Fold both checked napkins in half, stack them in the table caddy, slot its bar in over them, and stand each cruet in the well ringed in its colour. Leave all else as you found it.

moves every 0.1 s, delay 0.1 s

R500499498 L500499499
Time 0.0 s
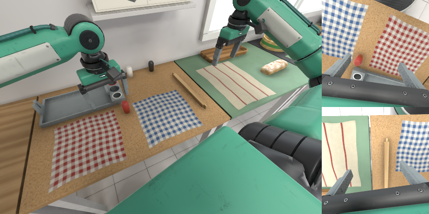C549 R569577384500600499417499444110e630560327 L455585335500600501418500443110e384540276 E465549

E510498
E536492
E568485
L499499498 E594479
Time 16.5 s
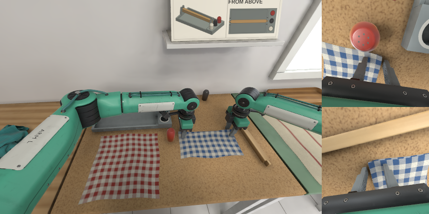C542 R586638356500600499505499400036e647571286 L526637355499600501495499600036e438570328 E495542

R499487499 L499488499
R499475499 L499475499
R499460499 L499459498
R497451498 L497451497e495474501
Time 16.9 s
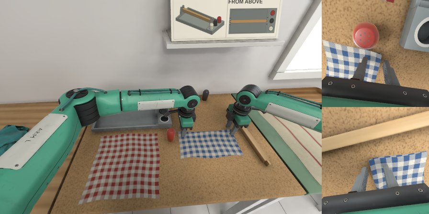C542 R586634356500600499505499400036e648570286 L526633355499600501495499600036e437568329 E495542

R487457494 L487458494
R475470490 L475471490
R461488484 L461489485
R451499481 L451499481
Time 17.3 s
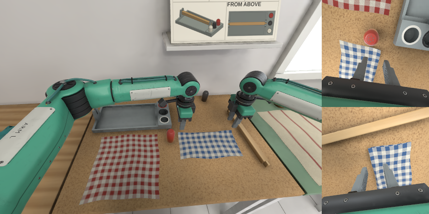C542 R581619354500600499505499400036e647567288 L521618353500600501495499600036e431561329 E495542

R447506478 L447506479e447502491
R447507478e479510528 L446507479
R448507478e475508530 L446507478
R447506478e472507531 L446506478
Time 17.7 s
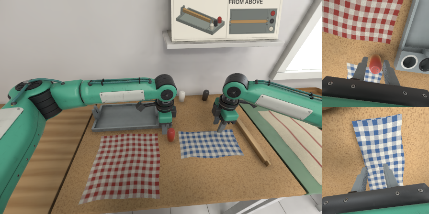C542 R560618346501600499505499400036e640569298 L500617345500600501495499600036e409559325 E496542

R447507477e467510532 L446507478
R447506478e465509532 L447507479
R447506478 L447507479
R447506478 L447507478
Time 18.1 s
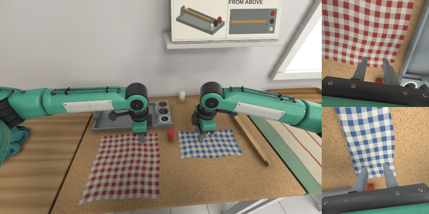C542 R538621337501600499505499400036e627572312 L478620336500600501495499600036e387561316 E495542

R447507478 L446507478
R447507479 L447507479
R447506479 L447506479
R449506478 L448507479e458500452
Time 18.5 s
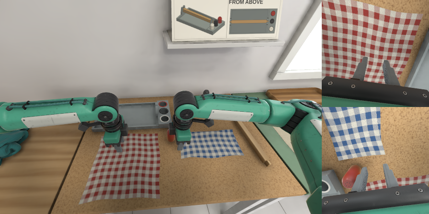C542 R516624329501600500505500400036e608577324 L455623327500600501495499600036e367563301 E495542

R453508480 L452508480e464498453
R459510483 L459509483
R476507489 L476506489
R492502496 L492502496
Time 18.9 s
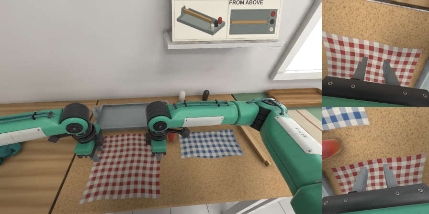C542 R496628321501600500505500400036e588582332 L435627320500600501495499600036e351563281 E496542

hold
hold
hold
hold
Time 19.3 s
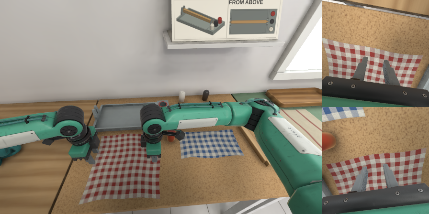C542 R493629320501600500505500400036e585582332 L432628319500600501495499600036e350563278 E495542

R501499499
R502499499
hold
hold
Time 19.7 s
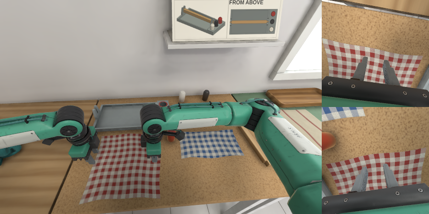C542 R494629320501600500505500400036e585582332 L433628319500600501495499600036e350563278 E495542

hold
R502507499 L502507498
R502515499 L504515498
R502520499 L504520498
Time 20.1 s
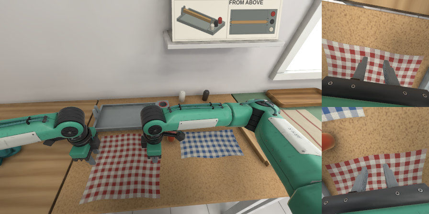C542 R494631320501600500505500400036e586583332 L433630319500600501495499600036e350563279 E495542

R501520500 L502520499
R501517500 L501517499
R501513499 L501513499
R500507499
